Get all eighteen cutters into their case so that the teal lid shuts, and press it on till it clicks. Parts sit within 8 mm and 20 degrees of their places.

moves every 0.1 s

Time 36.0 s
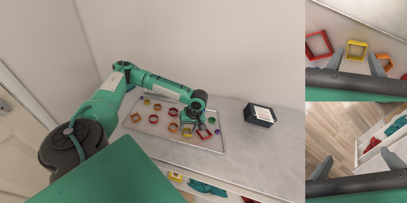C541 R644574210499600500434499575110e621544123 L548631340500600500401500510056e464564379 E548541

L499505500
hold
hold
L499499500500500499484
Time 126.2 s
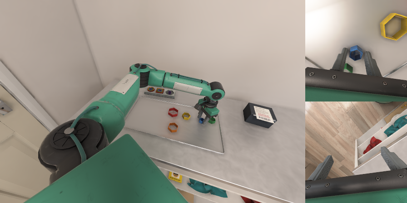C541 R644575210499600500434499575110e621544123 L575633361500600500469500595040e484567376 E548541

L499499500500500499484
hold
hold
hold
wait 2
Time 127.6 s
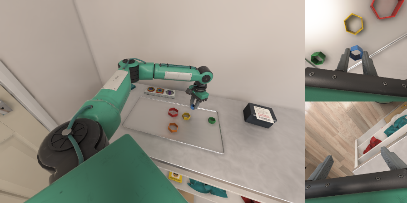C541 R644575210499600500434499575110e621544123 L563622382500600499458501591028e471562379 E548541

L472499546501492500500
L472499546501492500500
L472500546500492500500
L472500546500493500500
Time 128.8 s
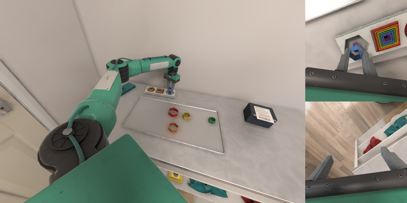C541 R644575210499600500434499575110e621544123 L535625431500600500430501572028e457562379 E548541

L499503501
hold
L499499499
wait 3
L500499499
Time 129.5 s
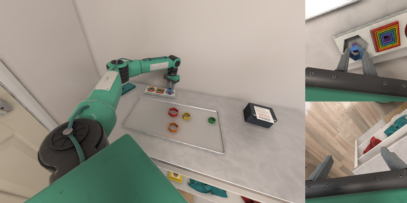C541 R644575210499600500434499575110e621544123 L535626432500600500430500572028e457563379 E548541

L500499498
hold
hold
hold
L500500500500499500500
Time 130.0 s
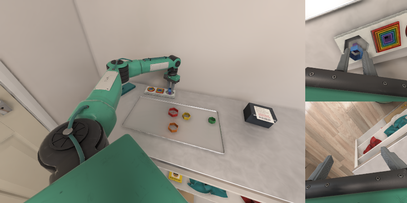C541 R644575210499600500434499575110e621544123 L535626431500600500430500571028e457563379 E548541

L500502500
L500504499500499500500
L499505499
L499505499
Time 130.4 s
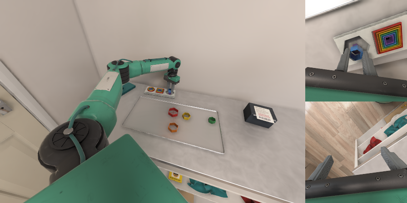C541 R644575210499600500434499575110e621544123 L535628431500600500429500571028e458564379 E548541

L499505500
L500504500
L500504499
L499504499
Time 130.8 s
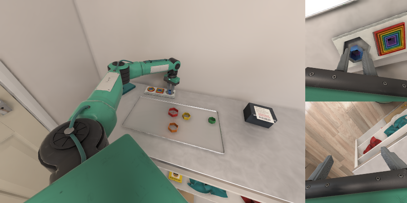C541 R644575210499600500434499575110e621544123 L535630431500600500429500571028e458565379 E548541

L499504499
L499504499
L499504499e503499500
L499503500
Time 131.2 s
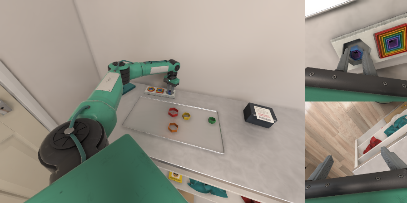C541 R644575210499600500434499575110e621544123 L535632431500600500429500571028e458565379 E548541

L500501500
hold
hold
L499499499500500500510
L499499499500500500504
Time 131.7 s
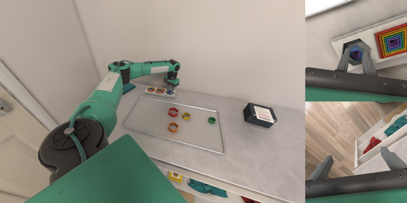C541 R644575210499600500434499575110e621544123 L535633431500600500429500571033e459565379 E548541

hold
hold
L499497500
L499489500
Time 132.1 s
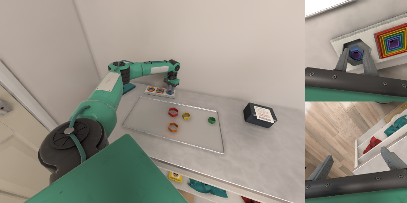C541 R644575210499600500434499575110e621544123 L535632431500600500429500571032e458565379 E548541

L501482497
L508480488500498500500
L516483478500496500516
L524488469500495500500
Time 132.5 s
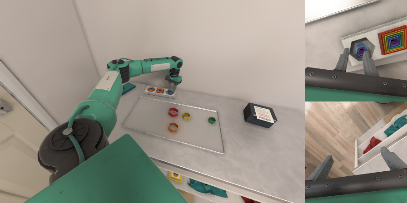C541 R644575210499600500434499575110e621544123 L539625427500600500427500568032e458562379 E548541

L529494462500494500500e512497500
L532498459500493500500e516496500
L531499459500492500500
L531499459499493500500
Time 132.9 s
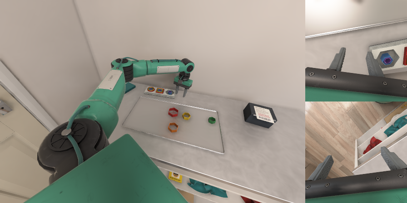C541 R644575210499600500434499575110e621544123 L552624409500600501420500560048e464561379 E548541

L531498460499493500500
L531500460500493500500
L531500459500493499500e526498498
L531499459500493499500
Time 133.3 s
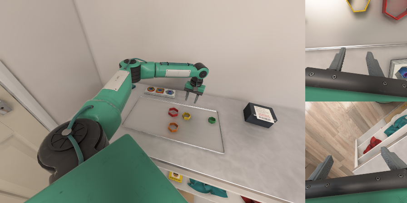C541 R644574210499600500434499575110e621543123 L567623392500600500414500551048e474561378 E548541

L531498460500493500500
L531499460500493500500
L530500461500493500500
L528500463500493500500e532500491
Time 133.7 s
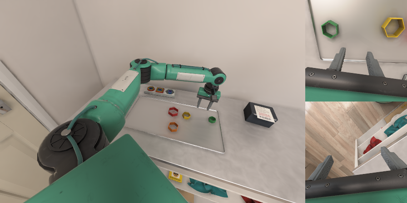C541 R644573210499600500434499575110e621543123 L580622374500600500409500542048e487561376 E548541

L525502467500493499500e530501491
L520505473500493499500e523503492
L514508481499494500500
L507506490500495500500
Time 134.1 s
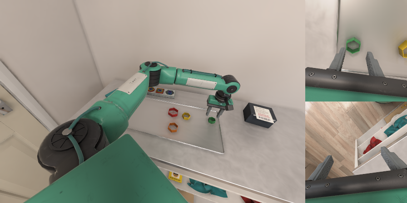C541 R644575210499600500434499575110e620544123 L590626362500600500405500532048e497563373 E548541

L501506496500497499500
L499503499
hold
L499499500500500500500
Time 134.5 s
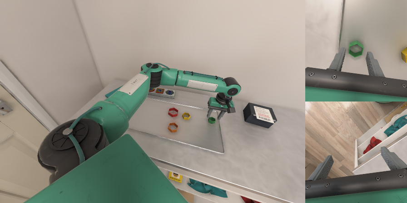C541 R644575210499600500434499575110e621544123 L591628361500600500404500529048e498564372 E548541

hold
hold
hold
L498499501
hold
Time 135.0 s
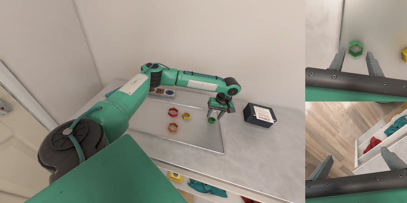C541 R644575210499600500434499575110e621544123 L590628361500600500404500529048e498564372 E548541

hold
L499500500
L499503500500499500500
L499506500500497500500
L499508500
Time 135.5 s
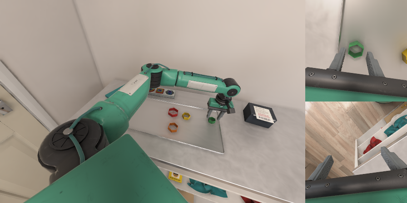C541 R644575210499600500434499575110e620544123 L591629361500600500404500527048e498565372 E548541

L499508500
L499507500
L499504500
hold
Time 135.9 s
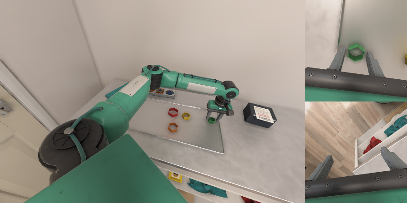C541 R644575210499600500434499575110e620544123 L591633361500600500404500527048e498567372 E548541

hold
L498499500500500500484
hold
hold
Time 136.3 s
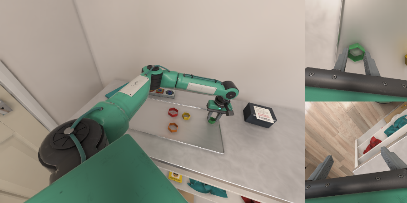C541 R644575210499600500434499575110e620544123 L590633361500600500404500527035e498567372 E548541

hold
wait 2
L499488500
L498477502
L493475508500502500500
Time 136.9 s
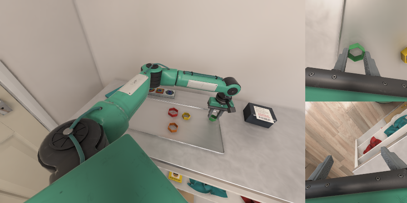C541 R644575210499600500434499575110e620544123 L590627362500600500404500527035e498565372 E548541

L486480515500504500500e487490505
L477486527500506500500e477490508
L470492536500507500500e471494509
L467496540499507500500
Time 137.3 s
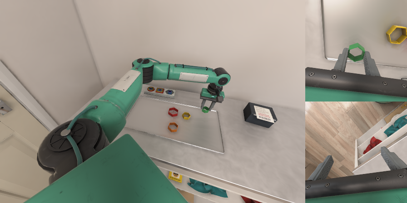C541 R644574210499600500434499575110e621544123 L580621375500600500407500536035e488560376 E548541

L466498540499507500500
L466500540500508500500
L466500541501508500500e474498505
L467499541500507500500
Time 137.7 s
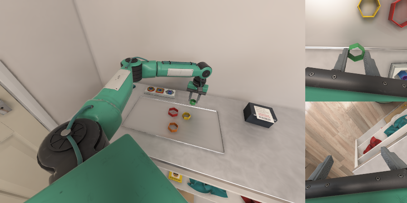C541 R644574210499600500434499575110e621544123 L566621393500600500412500547035e475560378 E548541

L467499540500507500500
L466500540500508500500
L466499541501508500500
L467499540501507500500e485497501
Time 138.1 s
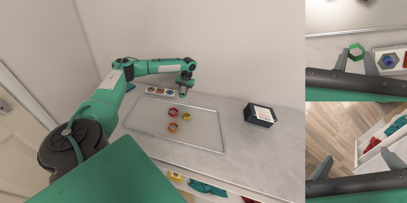C541 R644574210499600500434499575110e621544123 L551621411500600500418500557035e464561379 E548541

L467499539500507500500
L469499537500508500500
L472502534500508500500
L477503528501507500500
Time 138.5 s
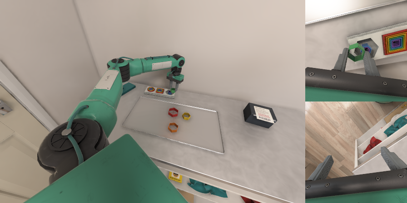C541 R644575210499600500434499575110e621544123 L539622427500600499425501566035e459561379 E548541

L482505520501507500500
L489506511500506500500
L495506505500503500500
L499503501
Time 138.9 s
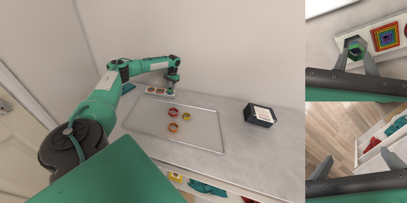C541 R644575210499600500434499575110e621544123 L535625432500600500430500571035e458563379 E548541

hold
hold
L499499499
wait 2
L500499499
L500499498
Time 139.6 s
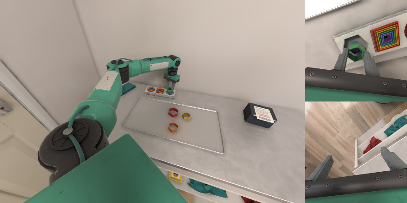C541 R644575210499600500434499575110e621544123 L535625432500600500429500571035e458563379 E548541

hold
hold
hold
L500500499
L500502499
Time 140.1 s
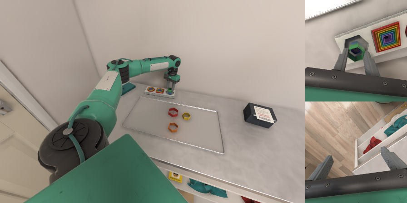C541 R644575210499600500434499575110e621544123 L535626431500600500429500571035e458563379 E548541

L500504500
L499505500
L499505499
L499505499500501500500
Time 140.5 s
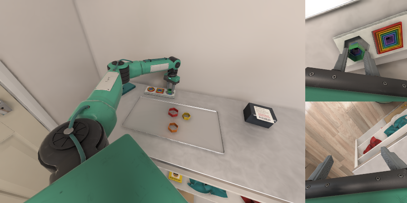C541 R644575210499600500434499575110e621544123 L535628431500600500430500571035e458564379 E548541

L499504499
L500504499
L500504500
L499504500
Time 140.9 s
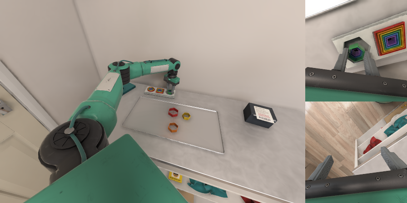C541 R644575210499600500434499575110e621544123 L535630432500600500430500571035e458565379 E548541

L499504499e503499500
L499504499
L500502499
hold
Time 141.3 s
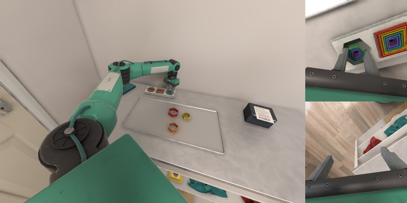C541 R644575210499600500434499575110e621544123 L535632431500600500430500571035e459565379 E548541

hold
L499499500500500500510
L499499500500500500505
hold
hold
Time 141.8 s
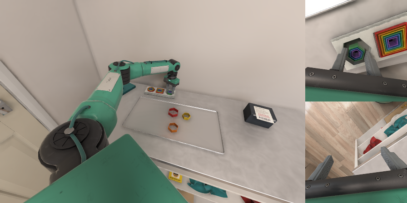C541 R644575210499600500434499575110e621544123 L535632432500600500430500571040e459565379 E548541

L499499499
L499492499
L499483499
L502481490
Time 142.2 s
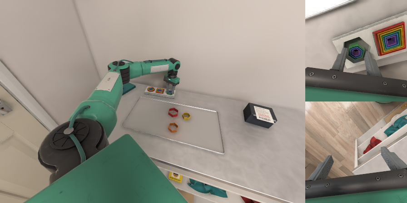C541 R644575210499600500434499575110e621544123 L535629431500600500430500571040e458564379 E548541

L506483478500500500516
L510488466
L512493457e494497500
L514497452e497497500
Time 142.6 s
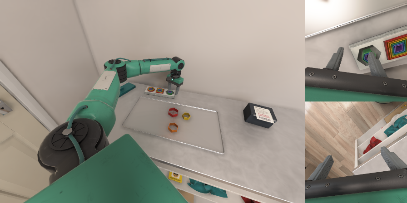C541 R644575210499600500434499575110e621544123 L539624418500600500430500571056e454562379 E548541

L514499451e499499500
L513500451e500499500
L513500451
L514499452
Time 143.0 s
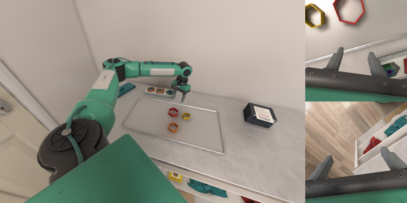C541 R644575210499600500434499575110e621544123 L546624396500600500430500571056e454561379 E548541

L514499452
L513500455
L512501458e514499501
L510503466
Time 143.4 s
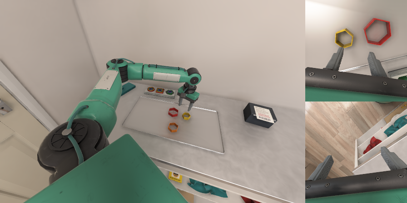C541 R644574210499600500434499575110e621543123 L552624377500600500430500571056e458561379 E548541

L507505474
L504506484
L501506493
L500504498
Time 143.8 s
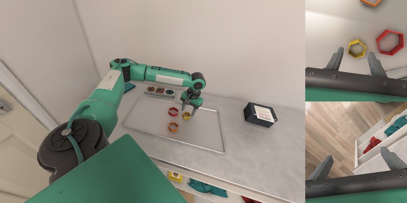C541 R644574210499600500434499575110e621543123 L554626369500600500430500571056e461562379 E548541

hold
hold
hold
L498501502500501500500
L498503503
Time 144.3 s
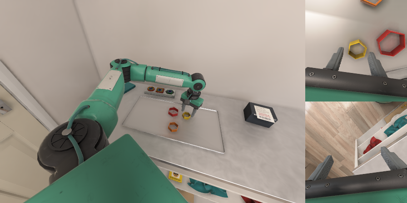C541 R644574210499600500434499575110e621543123 L554626369500600500431500572056e461562379 E548541

L499504502
L499504501
L499506500
L499509500
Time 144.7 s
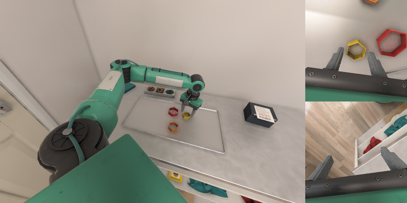C541 R644574210499600500434499575110e621543123 L554629370500600499431500572056e462563379 E548541

L499508500
L499505500
hold
hold
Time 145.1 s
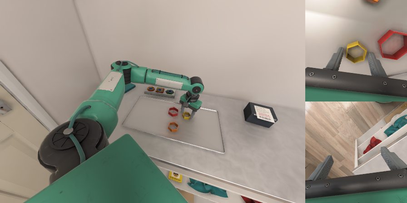C541 R644574210499600500434499575110e621543123 L554632370500600500431500572056e462564379 E548541

L499499500500500500483
hold
hold
L499499499
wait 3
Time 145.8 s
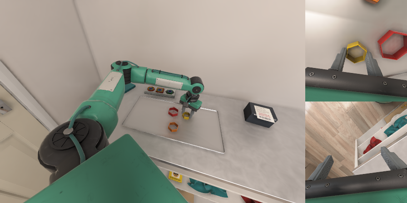C541 R644574210499600500434499575110e621543123 L554632370500600499431500572043e462564379 E548541

hold
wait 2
L499488500
L499477501
L496475508
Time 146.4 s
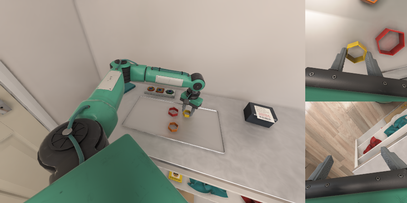C541 R644574210499600500434499575110e621543123 L554626370500600500431500572043e461563379 E548541

L494480517
L489487531
L486492543e487496500
L484496548e489496500
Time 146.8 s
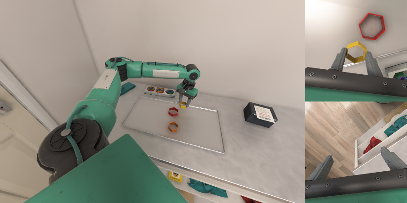C541 R644574210499600500434499575110e621543123 L549620386500600499431501572043e457560379 E548541

L484498548e492498500
L484500548e495500500
L484500548501499500500
L484500548
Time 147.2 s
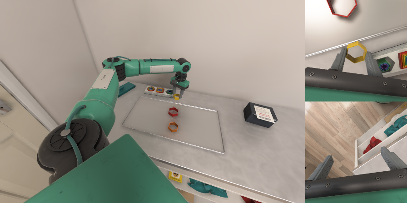C541 R644574210499600500434499575110e621543123 L543621407500600499430500572043e454560379 E548541

L484499547
L485500544
L487501540
L490503532e509499500
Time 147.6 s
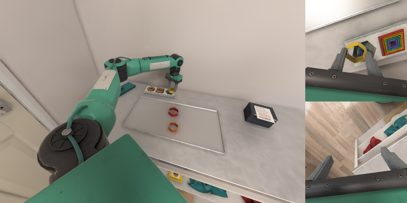C541 R644574210499600500434499575110e621543123 L537622426500600499430501571043e456561379 E548541

L492505524
L495505514
L498505505
L499503500
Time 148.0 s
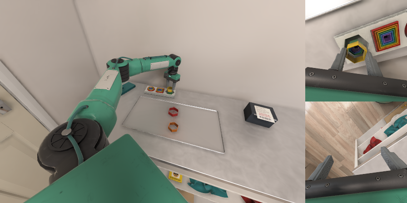C541 R644574210499600500434499575110e621543123 L535624431500600500430500571043e458561379 E548541

hold
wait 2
L500500499
L500502499
L500504499
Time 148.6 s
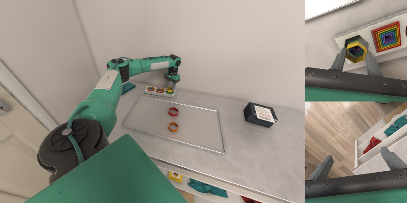C541 R644574210499600500434499575110e621543123 L535625431500600500430500571043e458562379 E548541

L499505500
L499505500
L499504499500499499500
L500504499
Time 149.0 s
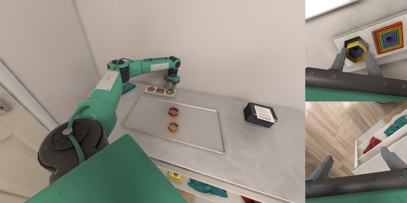C541 R644574210499600500434499575110e621543123 L535627431500600500430500571043e458563379 E548541

L499504499
L499504499
L499504500
L499504500
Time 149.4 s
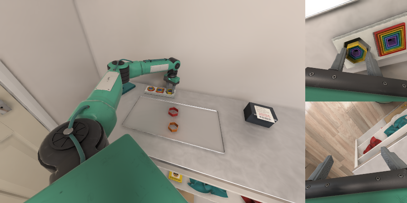C541 R644574210499600500434499575110e621543123 L535630431501600500429501571043e458564379 E548541

L499504499
L500503499
hold
hold
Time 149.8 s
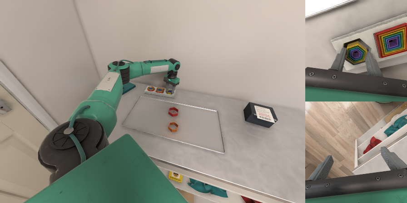C541 R644574210499600500434499575110e621543123 L535631431500600500429500571043e458565379 E548541

hold
L499499500500500500510
L499499500500500500505
hold
hold
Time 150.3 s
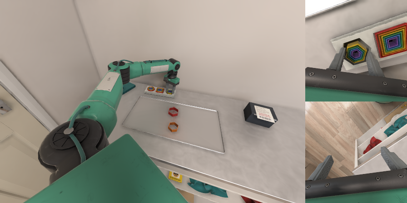C541 R644574210499600500434499575110e621543123 L535631431500600500429500571048e458564379 E548541

L500495499
L500487499
L499481491
L497482477500498500500
